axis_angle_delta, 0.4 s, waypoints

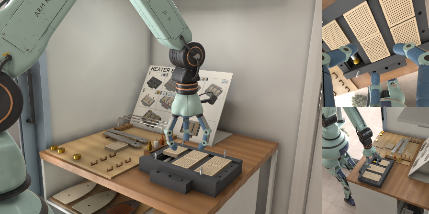R 445 -150 105, 7 0 -100, -81 -58 -6, 69, tips 0 -43 147, 37 21 147, -36 21 146. Base. Camera -246 -577 405, 77 59 -24, 61 -79 2

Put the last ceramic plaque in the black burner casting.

position: 0.1 7.1 -0.7; rotation: -0.05 0.02 1.00 34.6; gripper: 6.9; thumb: 0.0 0.0 0.0; index: 0.0 0.0 0.0; middle: 0.0 0.0 0.0
base: 0.0 0.0 0.0
